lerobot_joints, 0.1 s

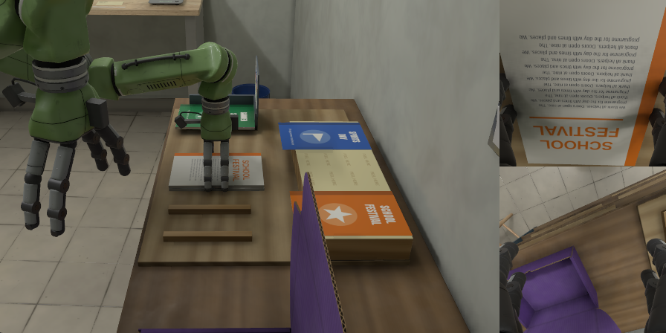R joints -11 18 89 9 67 -156 -12, 568 -106 266, 0 0 -100, 0 100 0, 126, tips 18 -74 147, 18 74 147, -18 74 147, -18 -74 147. L joints 22 11 44 44 43 -123 -48, 547 386 25, 1 -1 -100, -37 93 -1, 126, tips 19 81 142, 18 -80 143, -18 -80 143, -18 81 142. Torso joints 768. Base. Camera 969 -574 644, -29 81 -50, 94 34 2
{"right_j1.pos": -10.7, "right_j2.pos": 18.4, "right_j3.pos": 88.7, "right_j4.pos": 8.8, "right_j5.pos": 66.8, "right_j6.pos": -155.9, "right_j7.pos": -12.5, "right_grip.pos": 100, "right_thumb_x.pos": 18.4, "right_thumb_y.pos": -73.8, "right_thumb_z.pos": 146.7, "right_index_x.pos": 18.4, "right_index_y.pos": 73.7, "right_index_z.pos": 146.7, "right_middle_x.pos": -18.4, "right_middle_y.pos": 73.7, "right_middle_z.pos": 146.7, "right_ring_x.pos": -18.4, "right_ring_y.pos": -73.7, "right_ring_z.pos": 146.7, "left_j1.pos": 22.4, "left_j2.pos": 11.3, "left_j3.pos": 44.1, "left_j4.pos": 44.0, "left_j5.pos": 43.0, "left_j6.pos": -122.6, "left_j7.pos": -48.1, "left_grip.pos": 100, "left_thumb_x.pos": 18.6, "left_thumb_y.pos": 80.7, "left_thumb_z.pos": 142.5, "left_index_x.pos": 18.4, "left_index_y.pos": -79.5, "left_index_z.pos": 143.5, "left_middle_x.pos": -18.4, "left_middle_y.pos": -79.5, "left_middle_z.pos": 143.2, "left_ring_x.pos": -18.4, "left_ring_y.pos": 81.1, "left_ring_z.pos": 142.1, "t1.pos": 768.0, "forward.pos": 0.0, "left.pos": 0.0, "turn_left.pos": 0.0}

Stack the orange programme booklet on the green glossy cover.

{"right_j1.pos": -10.7, "right_j2.pos": 18.4, "right_j3.pos": 88.7, "right_j4.pos": 8.7, "right_j5.pos": 66.8, "right_j6.pos": -155.9, "right_j7.pos": -12.4, "right_grip.pos": 100, "right_thumb_x.pos": 18.4, "right_thumb_y.pos": -73.8, "right_thumb_z.pos": 146.7, "right_index_x.pos": 18.4, "right_index_y.pos": 73.6, "right_index_z.pos": 146.7, "right_middle_x.pos": -18.4, "right_middle_y.pos": 73.6, "right_middle_z.pos": 146.7, "right_ring_x.pos": -18.4, "right_ring_y.pos": -73.6, "right_ring_z.pos": 146.7, "left_j1.pos": 22.4, "left_j2.pos": 11.2, "left_j3.pos": 44.7, "left_j4.pos": 44.0, "left_j5.pos": 43.2, "left_j6.pos": -123.4, "left_j7.pos": -47.7, "left_grip.pos": 100, "left_thumb_x.pos": 18.6, "left_thumb_y.pos": 71.8, "left_thumb_z.pos": 146.2, "left_index_x.pos": 18.4, "left_index_y.pos": -62.7, "left_index_z.pos": 149.2, "left_middle_x.pos": -18.4, "left_middle_y.pos": -66.7, "left_middle_z.pos": 147.8, "left_ring_x.pos": -18.4, "left_ring_y.pos": 69.4, "left_ring_z.pos": 147.0, "t1.pos": 767.9, "forward.pos": -0.1, "left.pos": 0.1, "turn_left.pos": 0.0}
